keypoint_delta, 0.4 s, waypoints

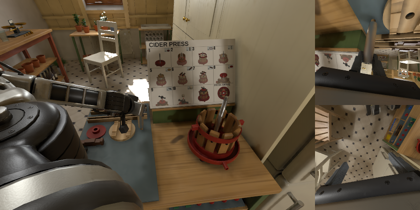R 433 110 -105, 0 100 0, -62 0 78, 110. L -77 413 519, 28 68 68, -92 0 38, 25. Base. Head 52 37. Camera 538, 0 60 80, 100 0 0

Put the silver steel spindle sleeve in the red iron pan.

R500500499500499501500499501 L536428488523499490476499509 B500500500
